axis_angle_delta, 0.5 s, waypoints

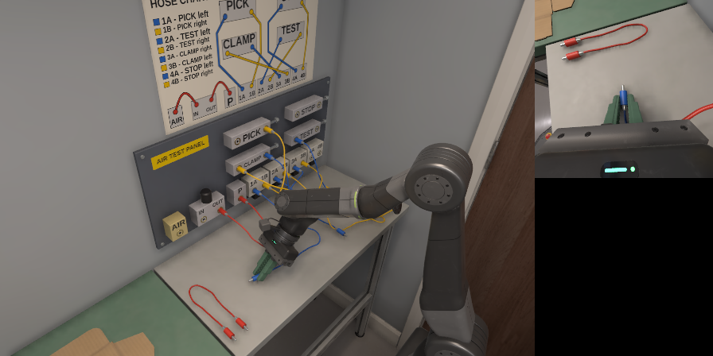R 525 184 16, 15 60 -79, 97 -24 0, 13. Base. Camera 33 640 804, 58 -58 -57, -70 -71 0

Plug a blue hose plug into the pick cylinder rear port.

position: 0.1 0.0 3.4; rotation: -0.27 0.96 0.06 0.2; gripper: 0.0
base: 0.0 0.0 0.0
